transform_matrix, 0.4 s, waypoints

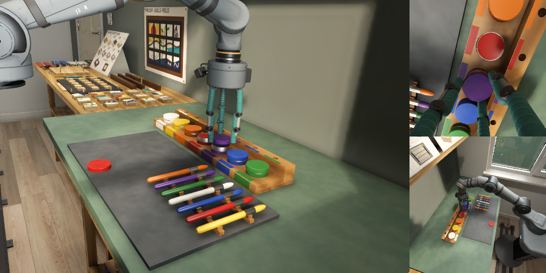R 686 -96 870, -1 0 -100, 52 86 0, 54. Base. Camera 183 -732 1158, 54 77 -34, 83 -56 5
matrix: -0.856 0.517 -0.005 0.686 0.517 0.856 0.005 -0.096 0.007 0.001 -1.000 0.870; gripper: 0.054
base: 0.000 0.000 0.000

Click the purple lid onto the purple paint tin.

matrix: -0.856 0.517 0.003 0.687 0.517 0.856 0.004 -0.097 0.000 0.005 -1.000 0.856; gripper: 0.046
